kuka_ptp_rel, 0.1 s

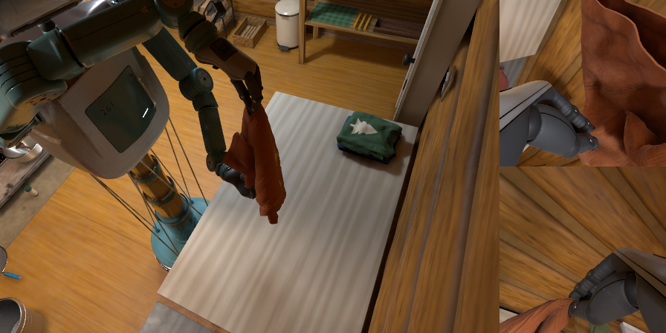R joints 131 -2 -113 61 86 -78 77, 585 -24 751, 25 -8 -97, 92 -29 26, 0, tips 15 38 125, 22 51 125, 6 52 126. L joints 35 5 -74 53 72 47 148, 548 -22 398, 54 -29 79, -70 36 62, 0, tips 15 -37 125, 21 -50 125, 4 -46 125. Torso joints 591. Base. Camera 834 -414 1223, -33 45 -83, 89 44 -11

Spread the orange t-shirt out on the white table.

R: PTP_REL {A1 0.07, A2 0.75, A3 -0.07, A4 1.26, A5 -0.41, A6 0.49, A7 0.38}
L: PTP_REL {A1 -0.81, A2 0.63, A3 0.94, A4 1.58, A5 0.42, A6 -0.79, A7 -3.72}
